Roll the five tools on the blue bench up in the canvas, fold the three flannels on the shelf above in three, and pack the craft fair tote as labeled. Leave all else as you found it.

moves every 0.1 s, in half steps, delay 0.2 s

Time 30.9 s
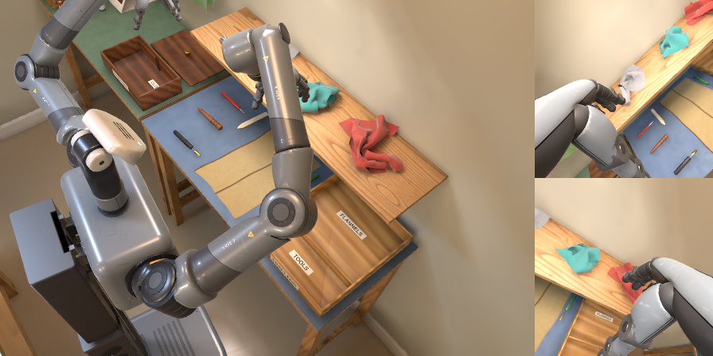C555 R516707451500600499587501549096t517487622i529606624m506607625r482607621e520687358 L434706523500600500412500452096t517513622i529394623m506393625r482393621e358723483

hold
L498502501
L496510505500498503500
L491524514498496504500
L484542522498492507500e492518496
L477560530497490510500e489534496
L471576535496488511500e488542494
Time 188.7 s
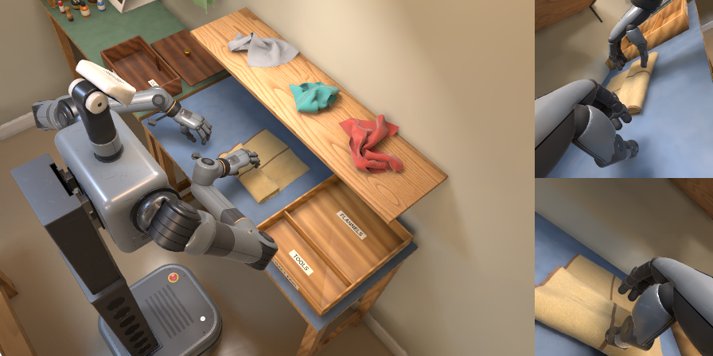C555 R495839495526593527574463556052t517512624i527581625m506581625r484581621e508792390 L453840527525596492408526528026t517475623i525432625m506432625r486432621e342784500

hold
R505500494498500501500t500503500i500497500m500497500r500497500e509494496 L505500496498494501500t500503500i500497500m500497500r500497500
R509502486496500505500t500502500i500499500m500499500r500496500e513490488 L511500494500488503500t500509500i501491500m500491500r499491500
R516502475496500508500t500507500i500497500m500498500 L517498490500480503500
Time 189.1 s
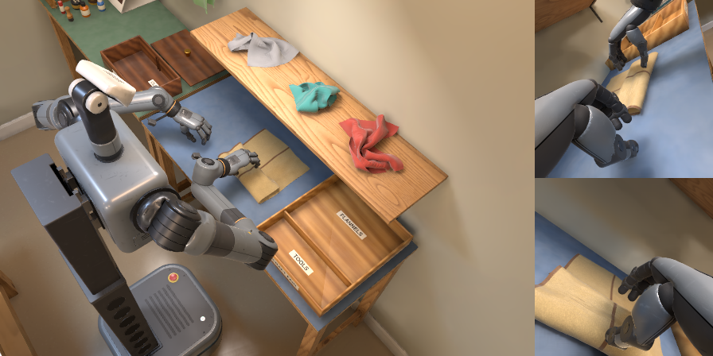C555 R495839495526593527574463556052t517512624i527581625m506581625r484581621e508792390 L453840527525596492407526527026t517475623i525432625m506432625r486432621e342784500

R521502471494500509500t500500499i500499500 L522498486498474504500
R521504469493500508500t500503500i500497500m500498500 L522498483498472504500
R521504469493498508500t500499500m500498500 L524498485499472506500
R523504467493498510500t500503500m500499500 L524498485499470506500
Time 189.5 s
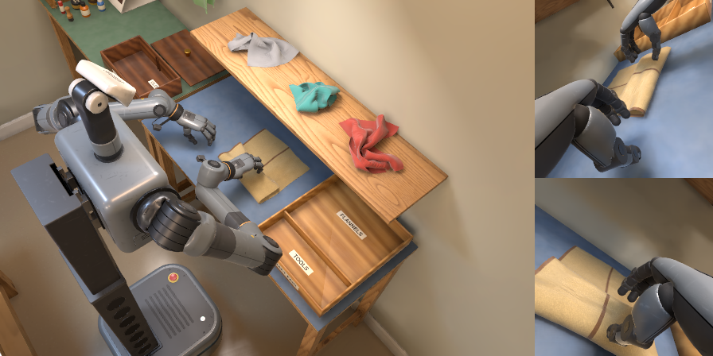C555 R499840489521595523576469557046t517516623i526579625m506579625r485577621e511790385 L456840525523597495404524512043t517483623i526423625m506424625r485423621e342786498

R523504467493500510500t500499500m500499500e517480467 L526498485498470504500
R522504466493500510500t500499500e519478468 L526498485498470504500
R525502466493500510500t500499500 L526498488499470506500
R523502467493500510500 L525500486498470504500
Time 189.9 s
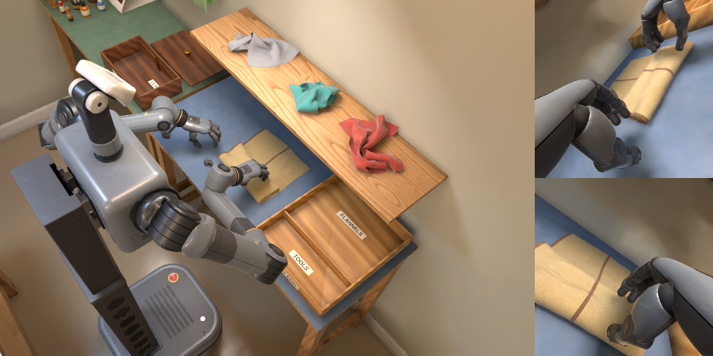C555 R503841482514597519577478559043t517517624i526577625m506578625r485577621e514787378 L461840522520598498403520490044t517483623i526423625m506423625r485423621e345794489

R520504470494500509500 L528502487498472504500
R518504474495498506500 L528504487498474504500
R516502478495498506500 L528502487497474502500
R511502484496500505500 L528502487497474502500
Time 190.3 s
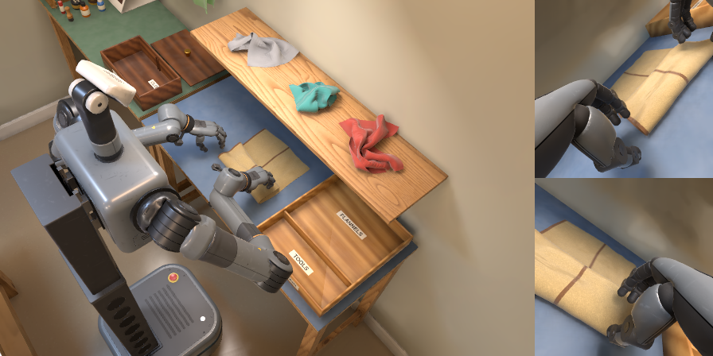C555 R507842475507599514579486560044t517516624i526577625m506577625r485577621e517783371 L467841519517599500406516469044t517483623i526423625m506423625r485423621e354803477

R506502491 L526504488498476504500
L526504488497476502500
L524504489497478502500e536512478
L523504490497480502500e527508492
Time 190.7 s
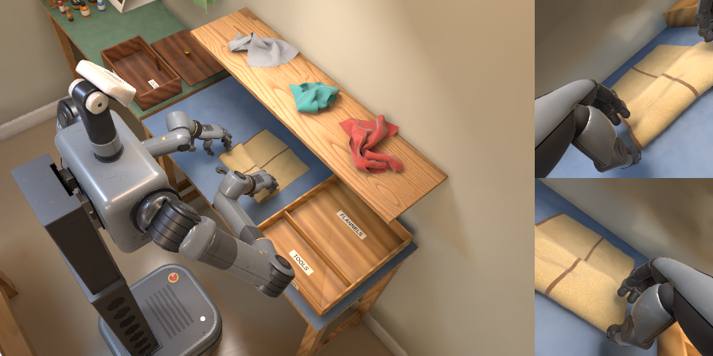C555 R509842472504599512579489561044t517516624i526577625m506577625r485577621e518781367 L472842516515599501414513451044t517483623i526423625m506423625r485423621e363809468

L518504491498482501500e520506500
L511502494498488501500e511502504
L506500498e503500510
L502500499500498500500e499498508
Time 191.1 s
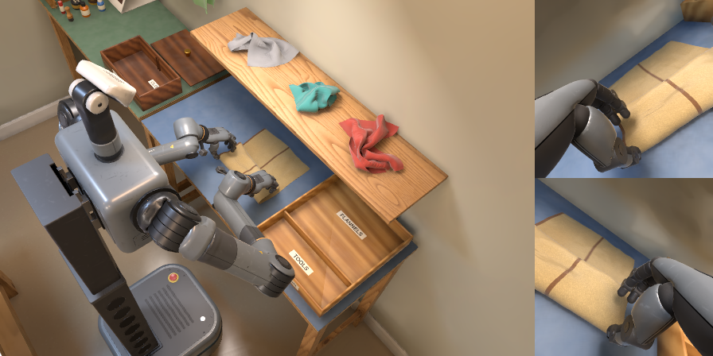C555 R509842472504599512579489561044t517516624i526577625m506577625r485577621e518781367 L477843514513599501422511438044t517483623i526423625m506423625r485423621e370811465

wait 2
L500500500
hold
R500504500 L500504500
R500508500 L500508500
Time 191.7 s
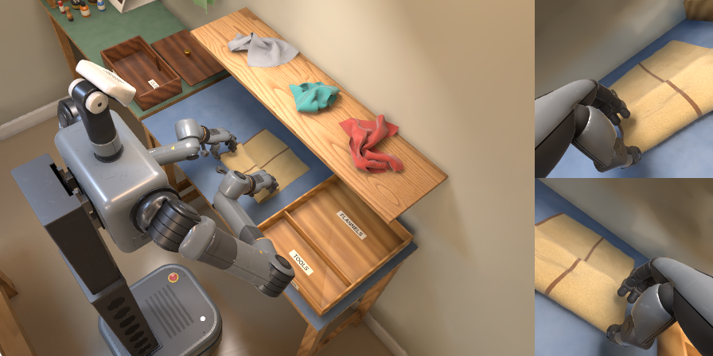C555 R509842472504599512579489561044t517516624i526577625m506577625r485577621e518781367 L477843514513599501423511438044t517483623i526423625m506423625r485423621e370811466

R497512500 L500512500
R497516500 L500516500
R497518500 L499518498
R499520498e499502506 L499520498
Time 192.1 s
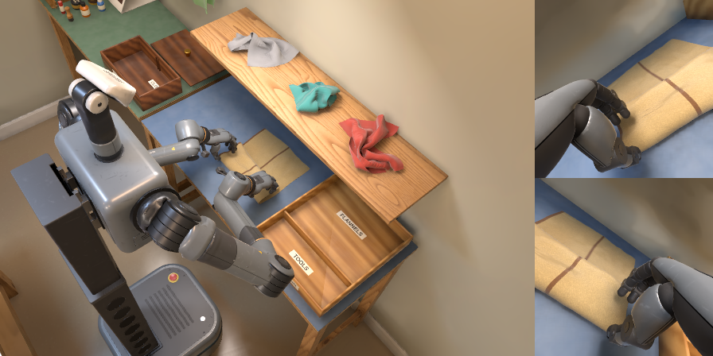C555 R509844472504599512579489561044t517516624i526577625m506577625r485577621e517781367 L477844514513599501423511438044t517483623i526423625m506423625r485423621e370811466

R497520500 L500520500
R498518501 L500520500
R497518500 L500516500
R499514498 L500512500
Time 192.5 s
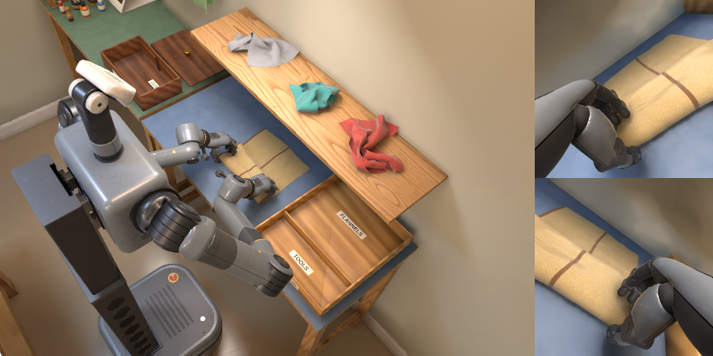C555 R509848472504599512579489561044t517516624i526577625m506577625r485577621e517782368 L477849514513599501423511438044t517483623i526423625m506423625r485423621e369811465

R499508498 L500508500
R500504500
hold
L500500500
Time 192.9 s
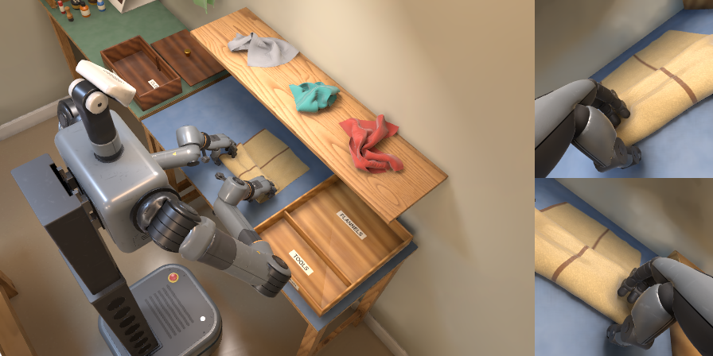C555 R508851472504599512579489561044t517516624i526577625m506577625r485577621e516784368 L477851514513599501423511438044t517483623i526423625m506423625r485423621e369811465

Ri500500499
hold
hold
Rt500505500i500496500m500495500r500494500 Lt500495500i500505500m500505500r500505500
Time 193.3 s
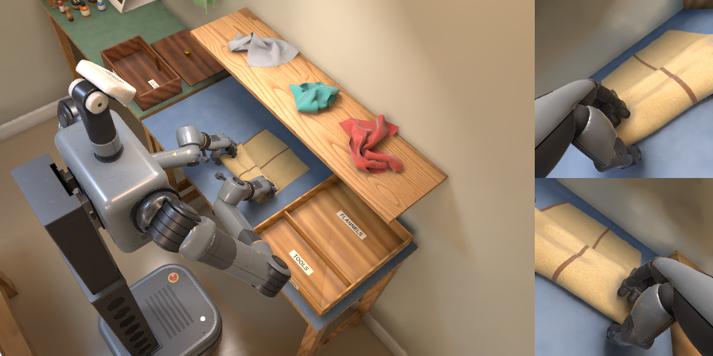C555 R508851472504599512579489561044t517516624i526577625m506577625r485577621e516784368 L477851514513599501423511438044t517483623i526423625m506423625r485423621e369811465

hold
Rm500495500r500494500 Li500505500m500505500r500505500
Rt500504500i500496501m500495500r501494500 Lt500496500i500505500m500505500r500505500
Rt500504500m500495500r501494500 Li500505500m500505500r500505500
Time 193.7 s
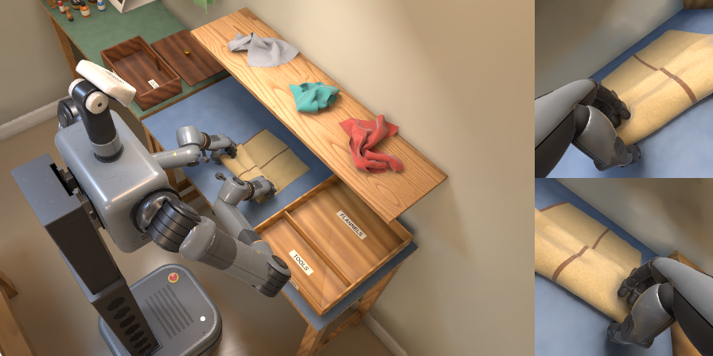C555 R508851472504599512579489561036t517520624i526574624m506573625r485572621e516784368 L477851514513599501423511438035t517480623i526427625m506427625r485427621e369811465

Rt500504500i500496500m500495500r501494500 Lt500497500i499505500m500505500r500505500
Rt500504500i499494500m500495500r501494500 Lt500497500i499506500m500505500r500505500
Rt500504500i499493500m500495500r501494500 Lt499497500i499506500m500505500r500505500
Rt500504500m500495500r501494500 Lt499496500i499506500m500505500r500505500
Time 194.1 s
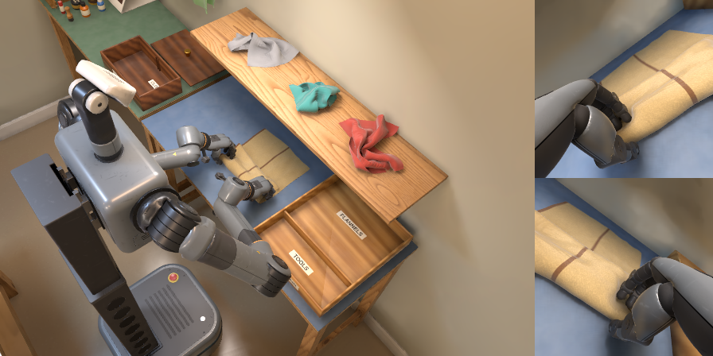C555 R508851472504599512579489561028t517524624i526570625m506568625r486566621e516784368 L477851514513599501423511438028t517477623i525432625m506433625r486432621e369811465

Rt500504500i499493500m500495500r501494500 Lt500496500i499506500m500506500r500505500
Rt500505500i499493500m500495500r501494499 Lt500496500i499506500m500506500r500505500
Rt500505500i499493500m500495500r501494499 Lt500496500i499507499m500506499r500505500
Rt500505500i499493499m500494500r501494500 Lt500496500i499507499m500506499r500505500
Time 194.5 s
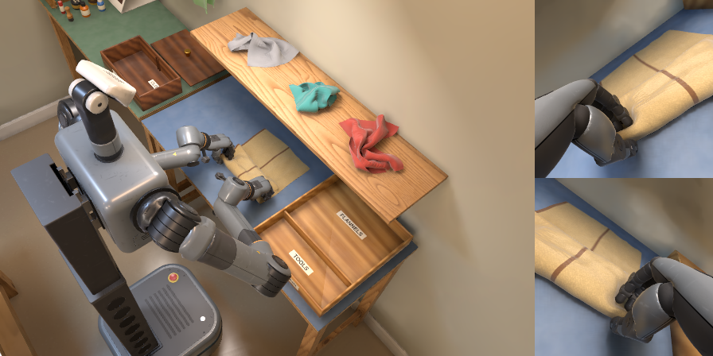C555 R508851472504599512579489561018t517528624i525563625m506562625r486559621e516784368 L477851514513599501423511438017t517473623i525439625m506439625r486438621e369811465

Rt500505500i499493499m500494500 Lt500495500i499506500m500505500r500505500
Rt500505500i499493500m500494500r500495500 Lt500495500i500505500m500504500r500505500
Rt500506500m500494500r500496500 Lt500495500i500505499m500505500r500505500
Rt500506500i500494499m500494500 Lt500495500i500505499m500505500r500505500
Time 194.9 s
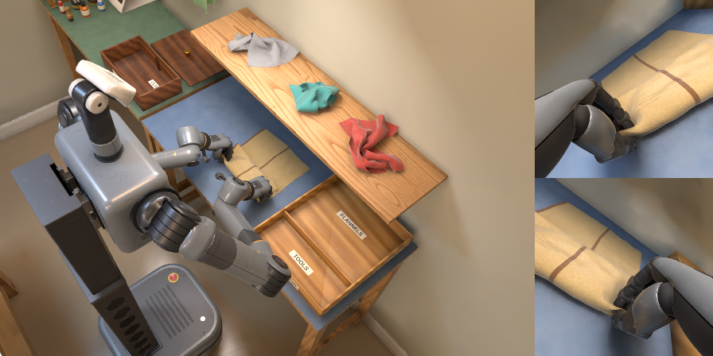C555 R508851472504599512579489561003t517534624i524554625m506554625r487551621e516784368 L477851514513599501423511438004t517468624i524447625m506447625r487445621e369811465

Rt500507499m500495499 Lt500495500m500505500r500505500
Rt500508498 Lt500494500
Rt502519493i499489496m500493496 Lt501493498i500504499m500503499
Rt503528489i499484494m500490495 L500502500t502482494i499510496m500506497
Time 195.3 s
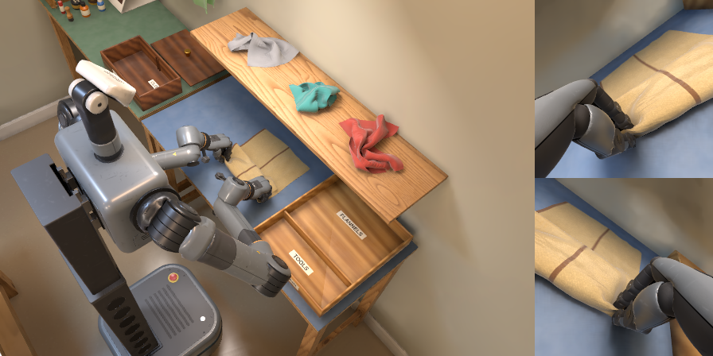C555 R508851472504599512579489561000t517535625i524551625m506551626r487548621e516784368 L477851514513599501423511438000t517466624i524450625m506450625r487450621e369811465

Rt504532486i499482492m500489494 Lt503473489i499515493m500509495
Lt504470487i499517492m500510494
Rt504531487 Lm500510495
Lt504471488
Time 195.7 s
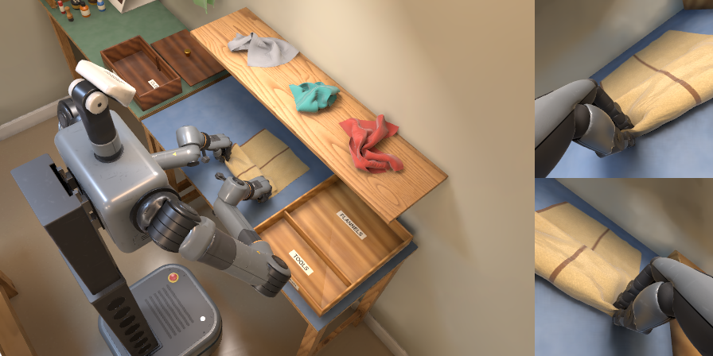C555 R508851472504599512579489561000t516536625i524551625m506551626r487548621e516784368 L477851514513599501423511438000t516464624i524450625m506451625r487452621e369811465

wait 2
R497498500 L499500498
R493496498 L495496496
R490494493 L491494492
R486494491 L487494490
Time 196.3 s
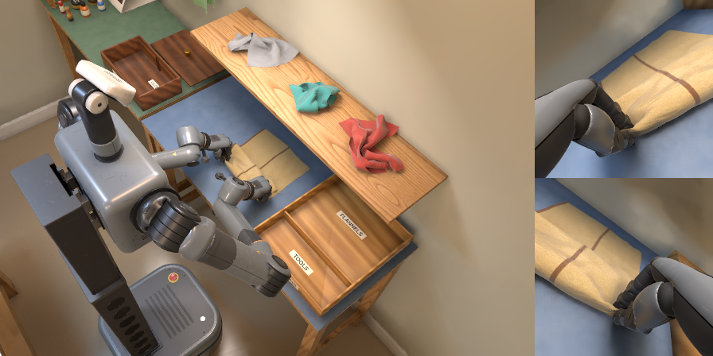C555 R508851472504599512579489561000t516536625i524551625m506551626r487548621e516784368 L477851514513599501423511438000t516463624i524450625m506451626r487452621e369811465

R482496489 L485494486
R480498487 L482496486
R481498485 L478498484
R480498483 L480498483
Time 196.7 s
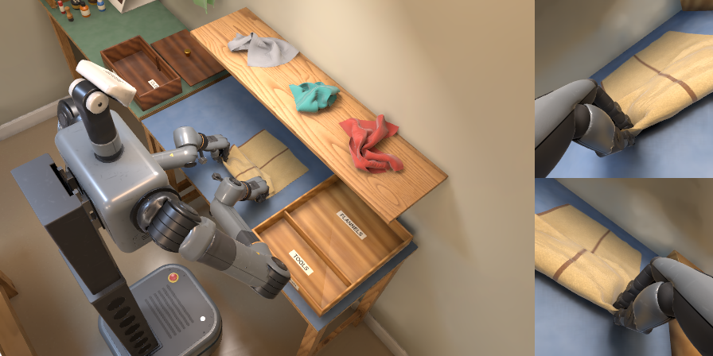C555 R505850470504599512579489561000t516537624i524550625m506551626r487548621e515784367 L475850511513599501423511438000t516463624i524450625m506451626r487452621e367810463

R480498483 L481500485
R481500485e500498493 L481500485
R481500485498500501500 L479498486
R481500485 L479500486
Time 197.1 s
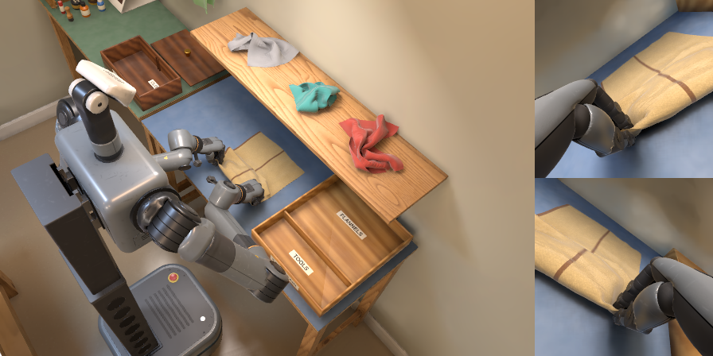C555 R501849467504599512579489561000t516537624i524551625m506551626r487548621e514785364 L470850508513599501423511438000t516463624i524450625m506451626r487452621e363808459

R480500483 L480500483
R481498485 L480498483
R483496488498500501500 L483496488498500501500
R488494491497500502500 L488496491497500502500
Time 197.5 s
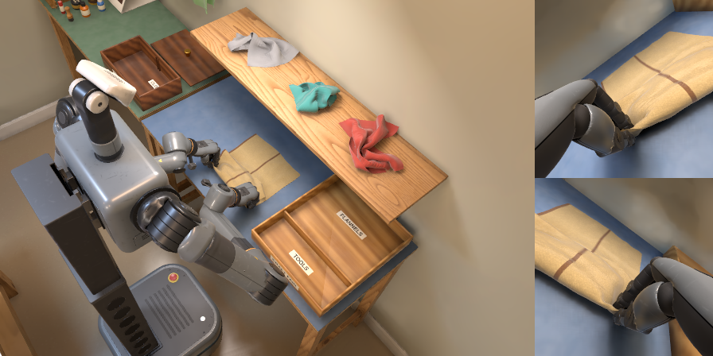C555 R496849463504599512579490561000t516537624i524550625m506551626r487548621e513785362 L466850504513599501422511438000t516463624i524450625m506451626r487452621e357806455

R495492496496500505500 L496492498495500506500
R504488502493500508500 L502488503494502509500
R508484507492498509500 L508482507493502510500
R509482508493498510500 L509482508493500510500
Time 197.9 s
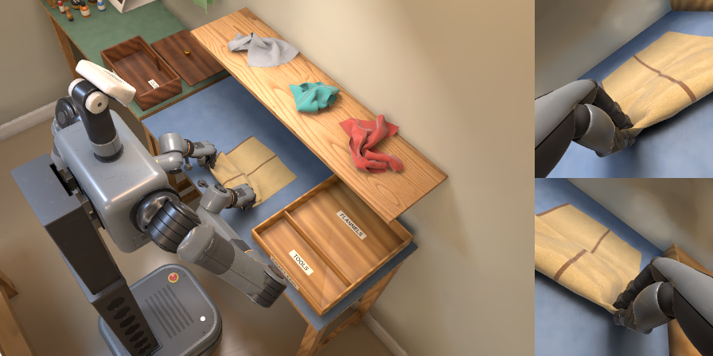C555 R494848462501600509579494561000t516537624i524550625m506551626r487548621e513785362 L464849503510599498422507438000t516463624i524450625m506451626r487452621e357806457

R509482508493500510500 L509482508493500510500
R509482506493500510500 L508484507493502510500
R510484507493498510500e517482512 L510484507492502509500
R512484509492498509500 L512484509490500510500
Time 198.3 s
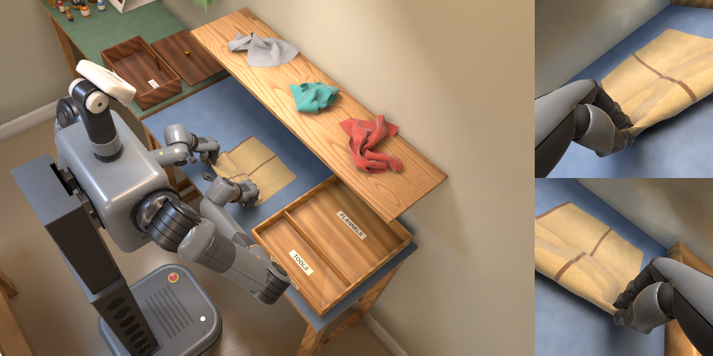C555 R496845463494600504579502562000t516537624i524550625m506551626r487548621e515783363 L465845504503600494422499438000t516463624i524450625m506451626r487452621e362808460

R514488512490500510500 L513486510491500512500
R515490514491500512500 L514490512493502510500
R517490512493500510500 L515492514493502510500
R517490512492498509500 L515492514493502510500
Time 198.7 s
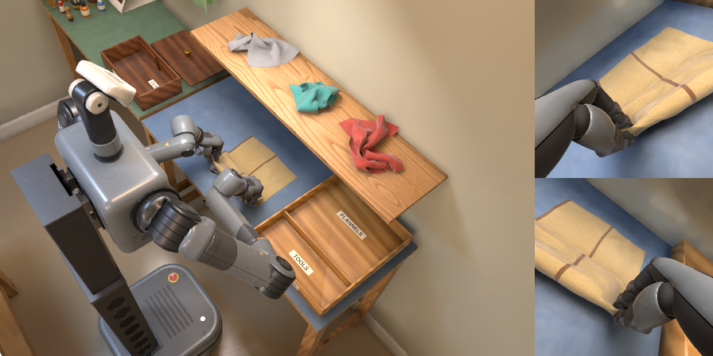C555 R498842465487599498578511562000t516537624i524550625m506551626r487548621e518779366 L467842506496599487422489439000t516463624i524450625m506451626r487452621e369811465

R517490512492498509500 L517492512493500510500
R515490514493500510500 L517492512493500510500
R514494512494500509500 L515492514493502508500
R513494510495500506500 L513494510495502506500
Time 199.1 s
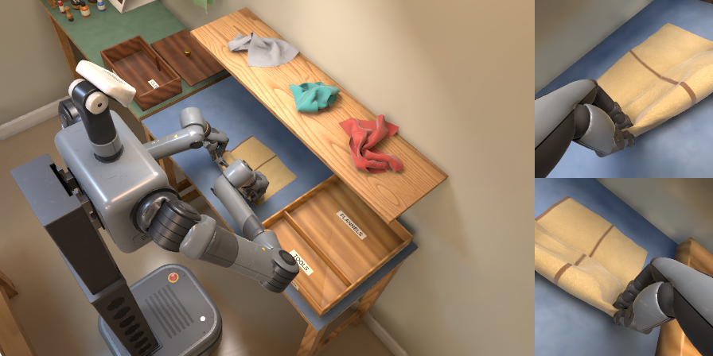C555 R501840467480598492576521562000t516537624i524550625m506551626r487548621e521777369 L471841508488598482422480440000t516463624i524450625m506451626r487452621e377812471

R506496505 L506496505496500505500
R502496503498500501500 L502496503
hold
hold
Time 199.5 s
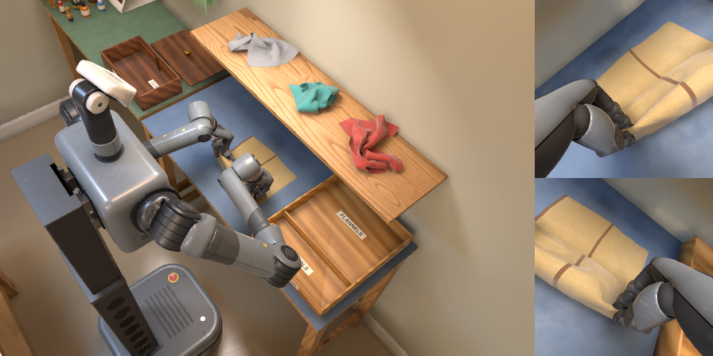C555 R504839469475596488575527561000t515537624i524550625m506551626r487548621e522776372 L473839510483596478423473442000t516463624i524450625m506451626r487452621e383812475

hold
hold
R505500504498500504500 L504502502498500501500e500496517
R510502507496498505500 L509502506496500505500e509494531
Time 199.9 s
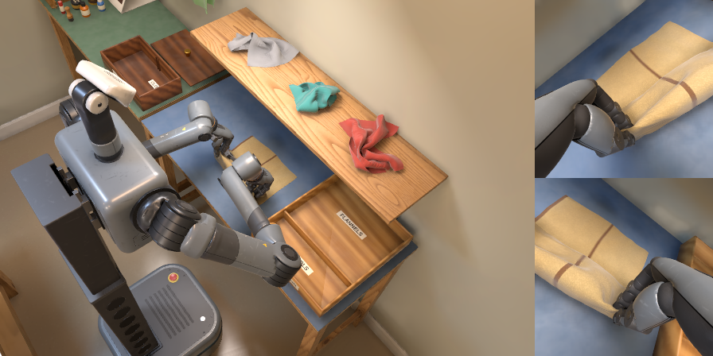C555 R504838469475596488575527561000t515537624i524550625m506551626r487548621e522776372 L473839510483596478423473442000t516463624i524450625m506451626r487452621e383812475

R517502512495498506500 L514504512493502508500e519492538
R519504515492500509500 L519504515492502509500e528492537
R522504516493500510500 L522504519493500510500e534492532
R522504516493500510500 L522504519493500510500
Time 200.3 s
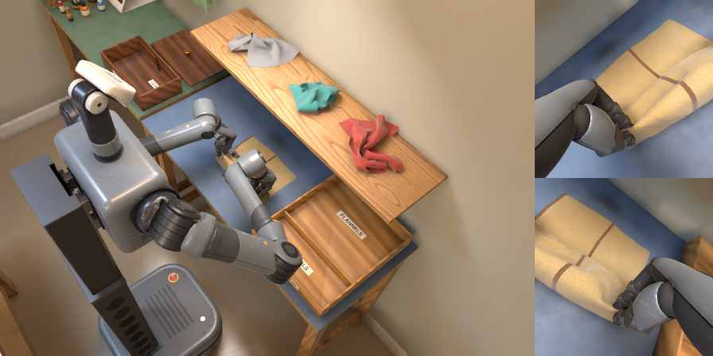C555 R507839472470594484573534560000t515537624i524550625m506551626r487548621e523775375 L476840512478594474424467444000t516463624i524450625m506451626r487452621e387810482

R520504517493500510500 L520504517493502510500
R520502517492498509500 L519504515493502508500
R519506515493498508500 L519506515493500508500
R519508515493500508500 L519508515494500509500
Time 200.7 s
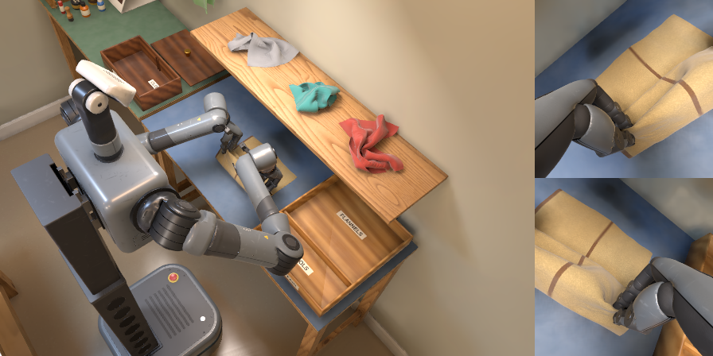C555 R511840475463591479570541558000t515537624i524550625m506551626r487548621e523774379 L480840515472591469426459446000t516463624i524450625m506451626r487452621e393809486

R518510514494500509500 L519508515494502509500
R518510514494500509500e502492526 L518510514493502508500
R518510514493500508500 L518512514493500508500
R515510514493498508500 L517512512494500509500
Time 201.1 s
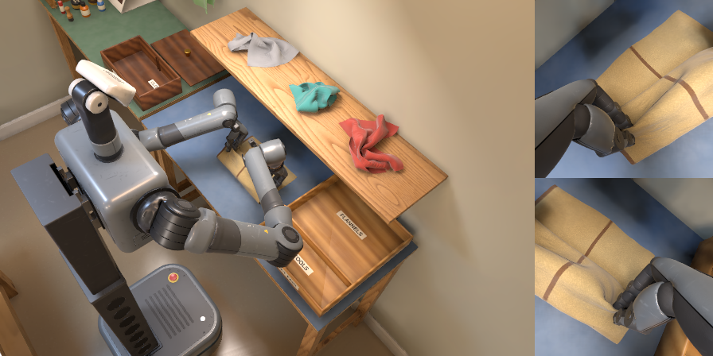C555 R514842478458587475566549557000t515537624i524550625m506551626r487548621e523773384 L484842519466587465429452449000t516463624i524450625m506451626r487452621e401807490

R517512512493498508500 L515510514496500508500
R516512511493500508500 L514512512495500506500
R512512509495500506500 L513512510495502506500
R508512507495500506500 L509512508495502506500
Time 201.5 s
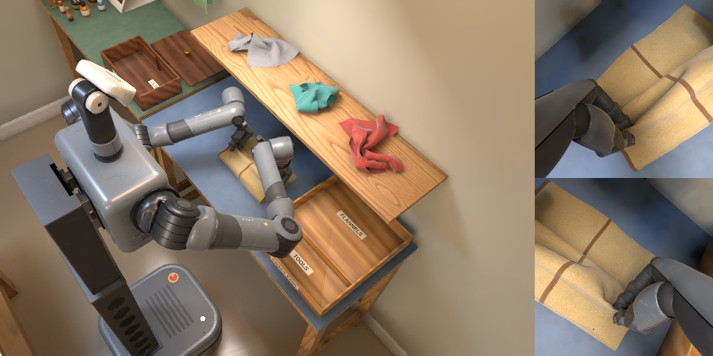C555 R518844480453583470563556554000t515537624i524550625m506551626r487548621e523772390 L487844521460583461432445451000t516463624i524450625m506451626r487452621e407804493

R508514507495500506500 L508512507495500506500
R509514508495500506500 L508514507495500506500e515486519
R508512507496498505500 L508512507496500505500e513484523
R506510505496498505500 L506512508496500505500e510486520
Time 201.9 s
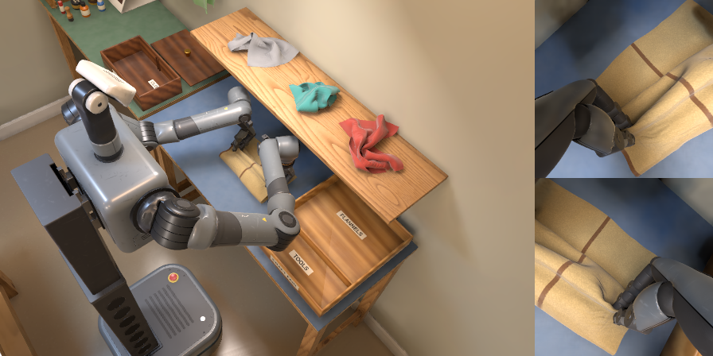C555 R520847482448578466559562552000t515537624i524550625m506551626r487548621e521773397 L489847523456579457435439455000t516463624i524450625m506451626r487452621e413801497

R504506502
R503502500 L501504502
hold
R500500500 L500500500
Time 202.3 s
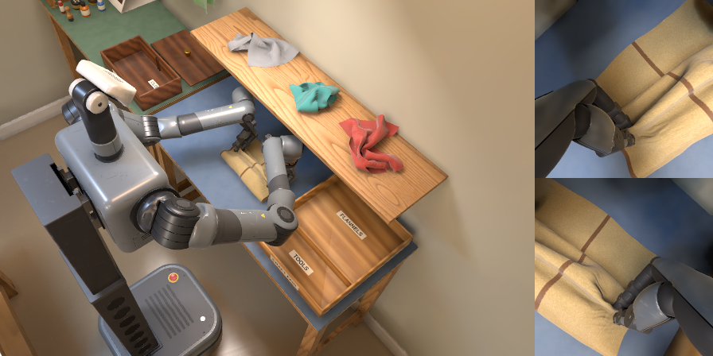C555 R521848483446577464557564551000t515537624i524550625m506551626r487548621e520773399 L490849524454577456437436456000t516463624i524450625m506451626r487452621e415799499

hold
R500500500498500501500
hold
R500500500
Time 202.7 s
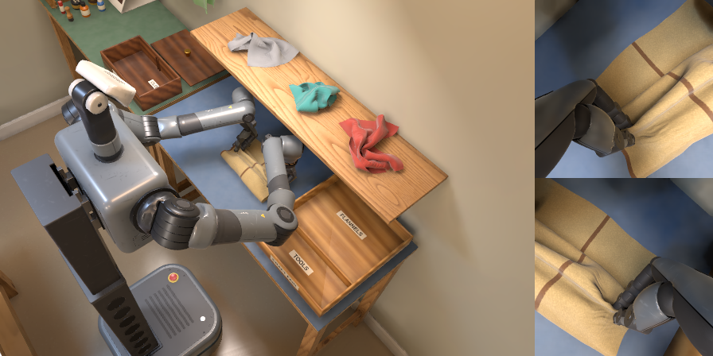C555 R521848483446577464557564551000t515537624i524550625m506551626r487548621e520773399 L490849524454577456436437456000t516463624i524450625m506451626r487452621e415799499

hold
Rt505530487i499484492m500490494 L500500500498500501500t504472488m500509495
Rt504521492i499491496m500496496r500505500 Lt503481492i499509496m500503497r500495501
R500498500t502503497i501506499m500509499r499510500 L498498501t501498498i501494500m500489500r499487501
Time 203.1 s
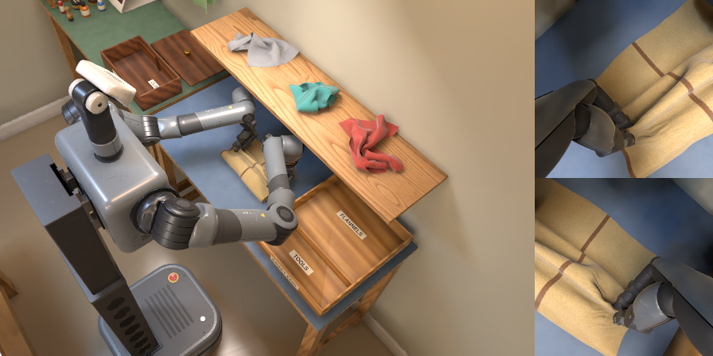C555 R521848483446576464557564551000t515537624i524550625m506551626r487548621e520773400 L490849524454577456437437456000t516463624i524450625m506451626r487452621e415799499

R502496499t501490500i501514501m500515499r498522502 L498496501t500510500i501485501m500484500r498483500
R500494497t501486500i502517500m500516500r499516501 L498494501t500513500i502482500m500485499r499488499
R500494497t501486501i501514500m500511500r499510499 L498494501t500513500i501485499m500489499r499492499
R502494499t500494500i501506499m500504500 L498496501t500506500i501494499r500495500
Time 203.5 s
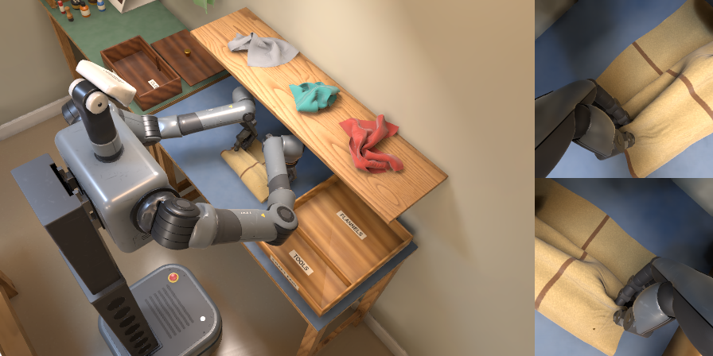C555 R521848483446576464557564551009t517534623i525559625m506562625r486563622e520773400 L490848524453576455437436456009t517466623i525441625m506439625r486439621e415799499

R503492498502500499500i500501500 L496496505502500499500i500499500m500498500
R505490496502500496500 L493494510
R508488494505502494500 L489492518503500498500t500499500
R512484493507502492500 L487492525502500496500
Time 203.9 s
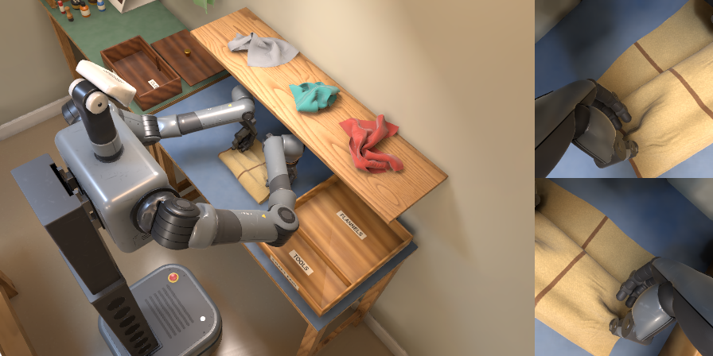C555 R522846482447577465558564551027t517525624i525569625m506569625r486568621e521773399 L490847525454577456437437456027t517475623i525431625m506432624r486432621e415799500

R516482491507500492500 L485492526504500495500
R514482492507500492500 L485492526
R511486492507500492500 L485494524503500498500
R510488493505500494500 L487494522503500498500
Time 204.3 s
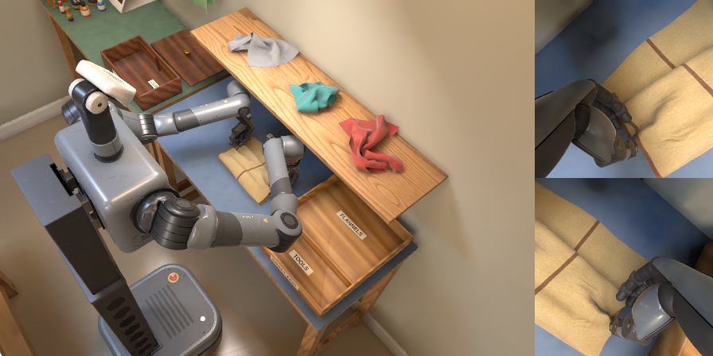C555 R525843481451582469562557554027t517525624i525568625m506569625r486568621e523771393 L486846531456579458435440454026t517474623i525432625m506432624r486432621e411799502

R506492495504500495500 L491496514
L496498505500500497500
L498500501
R500500500
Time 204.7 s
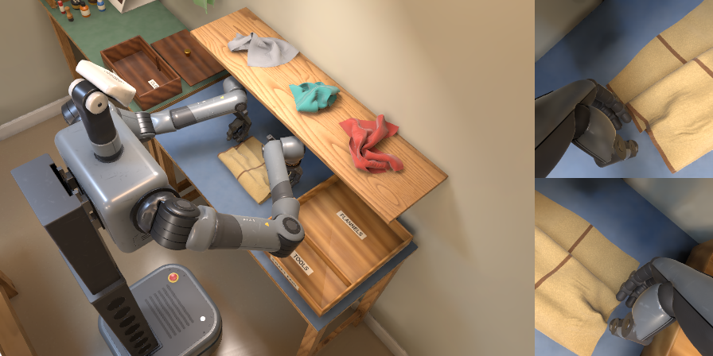C555 R527841480455585472564553556027t517525624i525568625m506569625r486568621e524771390 L485845534457581459434441453026t517474623i525432625m506432624r486432621e409799503

hold
hold
R494498499504502495500 L498498501502504496500
R489494498507502490500 L497496502506508491500
R483492498511500484500 L492494503510514483500
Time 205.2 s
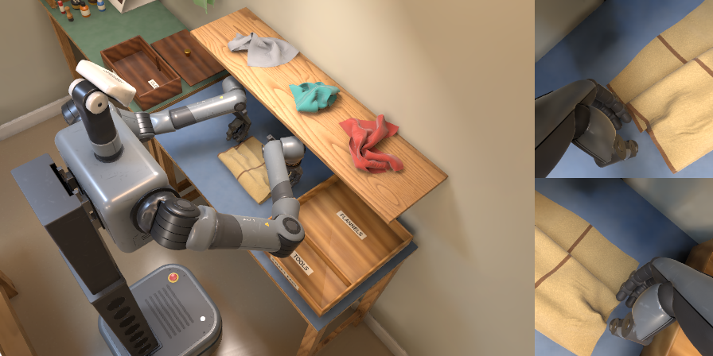C555 R527841480455585472564553555027t517525624i525568625m506569625r486568621e524771390 L484845534458581459433442453026t517474623i525432625m506432624r486432621e409799503

R480488497514500479500 L488494504511518479500
R478488497516502478500e503500470 L488494507513520478500
R478490497516502478500 L488494507513520475500
R477490500517502480500 L488496507513520475500
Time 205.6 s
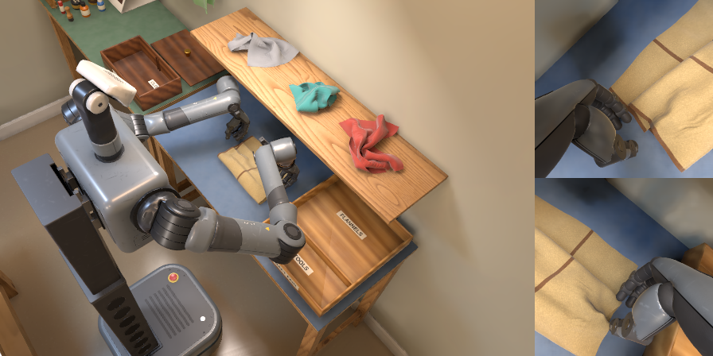C555 R523839480466592480571539559027t517525624i525568625m506569625r486568621e524771383 L483844536465589470421455458026t517474623i525432625m506432624r486432621e400802501

R476490501515502481500 L488496507513522475500
R475490507515502481500 L488494507513520478500
R473492511514500482500 L489496506513520478500
R474492515512500483500 L489498506512520476500
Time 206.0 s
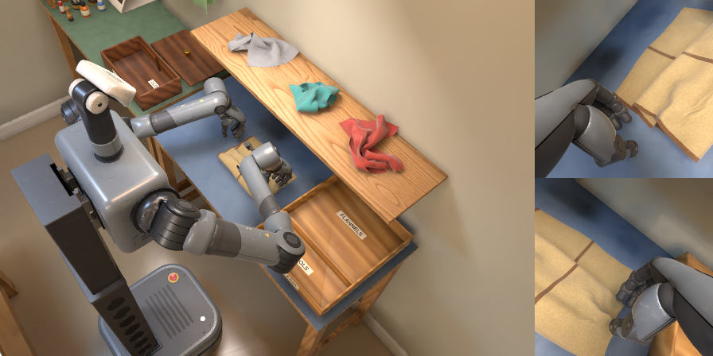C555 R520838480479597491576522561027t517525624i525568625m506569625r486568621e524773379 L481843538477596483410472466026t517474623i525432625m506432624r486432621e392804500

R475494519511502484500 L489498508512520476500
R473496521512502486500 L489498508509520476500
R475494519512500486500 L490498507507522477500
R476494518509500486500 L491500504501522479500
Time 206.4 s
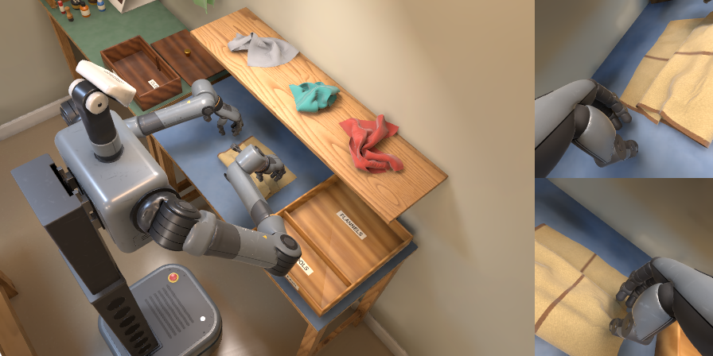C555 R514836483492600500578506562027t517525624i525568625m506569625r486568621e522776380 L480843540492600495403491479026t517474623i525432625m506432624r486432621e382804498

R478494517510500487500 L495502504497522480500
R481496515509502488500e494508515 L498504504494522479500
R481498512507500490500 L498504504494522479500
R489496508505500494500 L495504504495522481500
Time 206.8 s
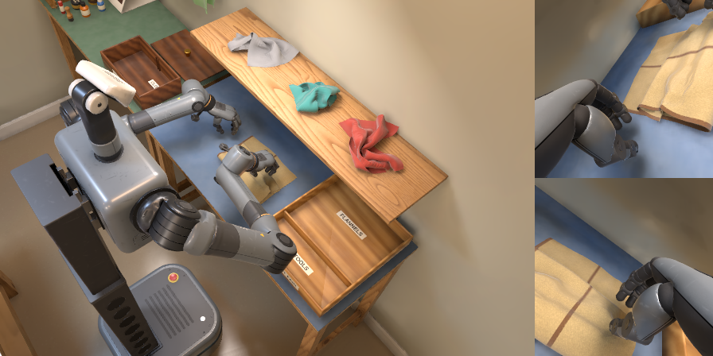C555 R510835488502600508579493561027t517525624i525568625m506569625r486568621e519780383 L478842541508600497400508495026t517474623i525432625m506432624r486432621e375804497

R494498505503500498500 L497504502495524481500
L498502504494524479500
L498502504493522480500
L498504504494522482500
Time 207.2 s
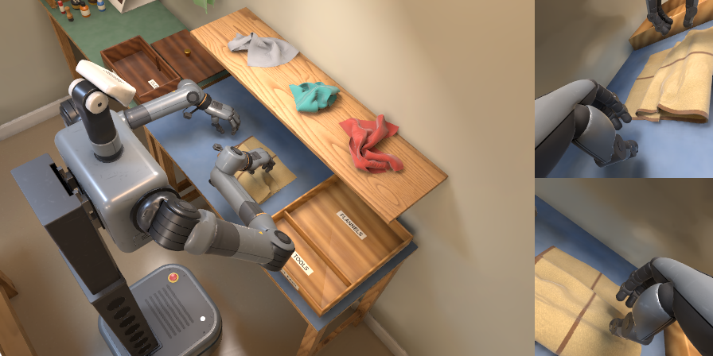C555 R507834490507599512578486561027t517525624i525568625m506569625r486568621e518781385 L479843541524597490404525514026t517474623i525432625m506432624r486432621e373802500

L498504504495522481500
L498504504495522481500
L498504504494522482500
L498504504494522482500
